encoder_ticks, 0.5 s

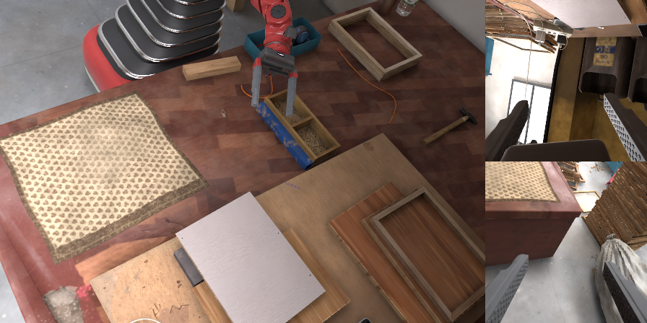R joints 28 -7 -7 33 45 -34 87, 455 -47 249, 49 68 -55, 87 -40 28, 80. L joints 99 6 14 19 -88 19 -56, 101 757 326, 58 77 -28, -82 53 -24, 80. Torso joints 539. Camera 624 1157 1042, -43 -36 -83, -81 55 19
2362,1967,1972,2426,2565,1660,3033,80,3180,2121,2203,2264,1045,2264,1405,80,539

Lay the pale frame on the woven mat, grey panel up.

2363,1967,1972,2426,2565,1660,3033,80,3032,2112,2079,2252,958,2107,1744,80,540
